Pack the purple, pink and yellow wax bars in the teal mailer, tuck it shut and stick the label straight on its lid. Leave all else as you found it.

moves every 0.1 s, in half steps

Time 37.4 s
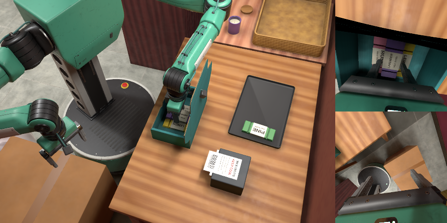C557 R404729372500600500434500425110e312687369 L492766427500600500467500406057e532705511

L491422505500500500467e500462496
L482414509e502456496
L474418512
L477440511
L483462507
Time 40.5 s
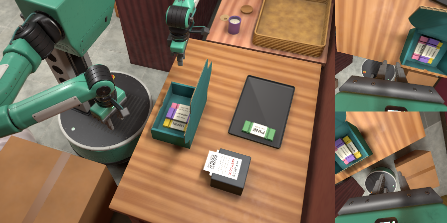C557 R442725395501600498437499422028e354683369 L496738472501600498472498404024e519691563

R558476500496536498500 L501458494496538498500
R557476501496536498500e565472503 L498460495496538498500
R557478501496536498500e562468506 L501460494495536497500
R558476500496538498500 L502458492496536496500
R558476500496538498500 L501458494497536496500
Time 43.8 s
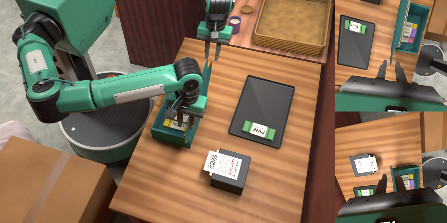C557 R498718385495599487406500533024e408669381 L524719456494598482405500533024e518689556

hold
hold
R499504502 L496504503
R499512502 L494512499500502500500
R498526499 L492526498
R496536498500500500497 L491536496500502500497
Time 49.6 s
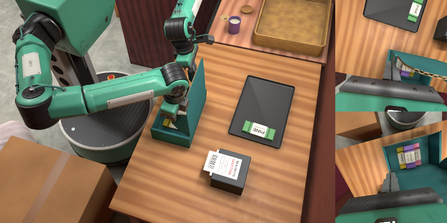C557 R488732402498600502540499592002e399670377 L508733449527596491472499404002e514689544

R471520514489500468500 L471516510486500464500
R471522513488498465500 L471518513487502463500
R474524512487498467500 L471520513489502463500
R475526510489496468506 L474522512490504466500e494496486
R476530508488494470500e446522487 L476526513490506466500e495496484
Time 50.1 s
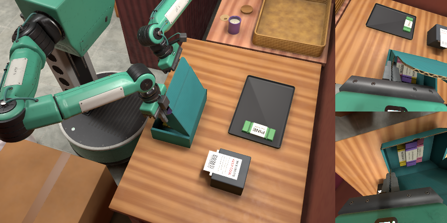C557 R481738404531594490538497592002e380675371 L501738452558579480471497404002e514687544

R477530506486492471500 L478528514493508465500
R479530505484492470500 L479528512493508465500
R484524505487492476500 L484524510494506471500
R488516505492494485512 L488518507497504479500
R495508506496496494500 L492510507
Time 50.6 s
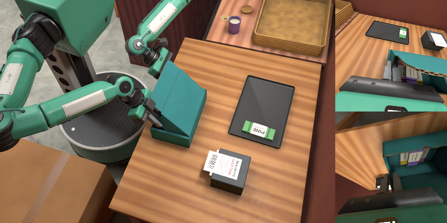C557 R476745405555581481532501595014e369682368 L497744454577558472466500406002e512688538

L496504504501502498500
R499498502500500500500
hold
R499498502
hold
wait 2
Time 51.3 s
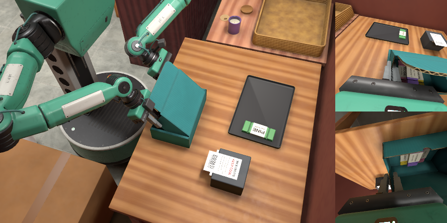C557 R476746405556581481532501595014e369683368 L497744454577557472465501406002e512688538

R491492505 L496500503501500503490
R480484508
R467470513
R454462513 L498500504500502500500
R449464495e443500503
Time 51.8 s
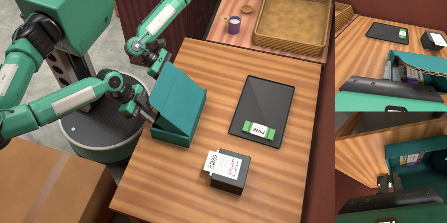C557 R468740407556581481532501595014e362683368 L497745454577557472465501406002e512688538

R452472467e428508505 L498500504
R460482436499498502500 L498500504500500500500
R469494418498494504486 L496502503499500497500
R491502420497488505500 L496506503498500495500
R510508434496478509500 L496508504496500494500
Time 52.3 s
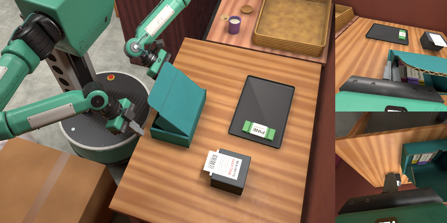C557 R461738389554582484525502597000e344688370 L496745454579554471465501406002e511689537

R529512445492470512500 L496508504497500492500
R538516454491466513500 L496510504495500491500e494502486
R545516462493466514500 L496508504495500491500
R549516468493466514500 L496508504495500491500
R560518478493464514500 L496510504495500491500
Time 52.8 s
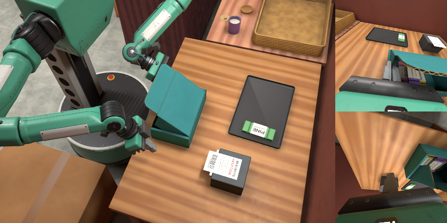C557 R473743377546589494493510599000e354685368 L495748454584545469465501406002e510690534

R569518487491464513500e594476499 L496508504497500492500
R577518493491464513500 L496508504497500492500
R580518497491466513500 L496508504497500492500
R579520499493466514500 L496508504497500492500
R578518500493464514500 L496510504495500493500
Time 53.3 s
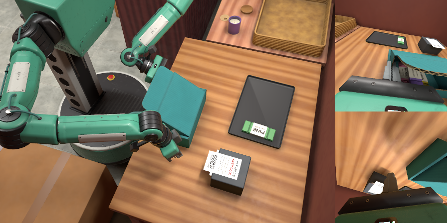C557 R494749375534594502460513591000e381681370 L495750455588536468465502406002e508692531

R573518509493464514500 L496510504495500493500
R566518519491464513500 L496508503498500495500
R552518539491466513500
R537518556493466514500e576502531 L498500504
R527516571494464513500e567496531 L498496504501500507500
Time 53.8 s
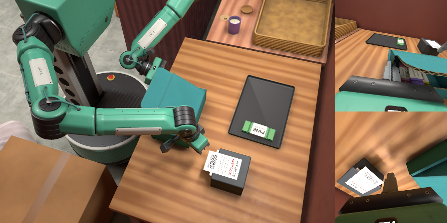C557 R509754384520598505431510572000e405682377 L495751455589532468465502406002e507693529

R521516579494464513500e563500531 L498492504502500510500
R517518584491464513500 L498492504504500511500
R518518585493466514500 L499492502504500511500
R517518584493466514500 L499492502504500511500e505492512
R513520582493468514500 L501492503504500511500e508490515
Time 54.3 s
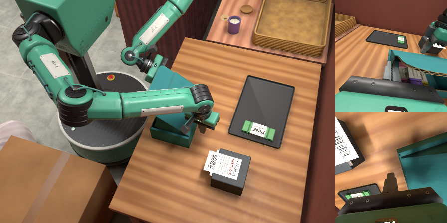C557 R514760406505600502411504545000e421682386 L495749455586540469465502406002e509691531

R504530578495474511500 L501492503502500510500e508492515
R498536572496480507500 L501492503502500510500
R491534554498488504500 L499494502503500508500
R491524536 L499496502502500505514
R494512517
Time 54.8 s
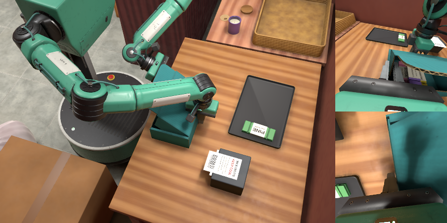C557 R514768420500600500406500533000e429685391 L495748454584546470465502406016e510690533

hold
hold
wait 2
L488492505
L477486511
L456474516500502500500e491478487
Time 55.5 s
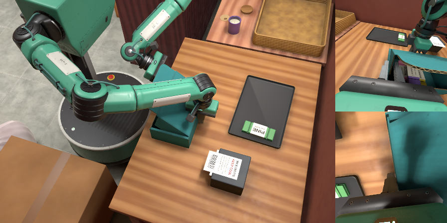C557 R514768420500600500406500533000e430685392 L493747455583546470465502406016e509690533

L437462520503502499500e478440472
L422450517510506498500e459402457
L420444514516510499500e442382456
R497498501 L429442508523514498500e436378466
L443446499528518498500e446402482
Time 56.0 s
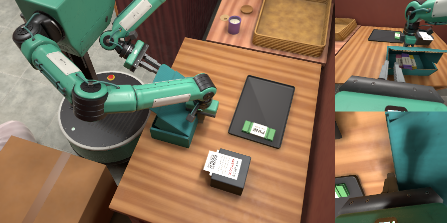C557 R514768420499600501406499533000e430685392 L474734459581549468458512410016e497665523

L466450488530518499500e470438501
L489452481530518499540e488458514
L508456475530520499540e497464523
L518460473530520499540
L521460470530520499540
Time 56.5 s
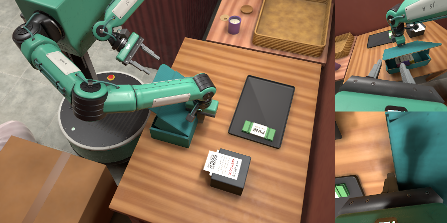C557 R514768420500600500406500533000e430685392 L472722453577556469443536426057e492652526

L522460469528520498537
L523460471529520496500
L523460471530520497500
L521458470530520499500
L520460472528520498500
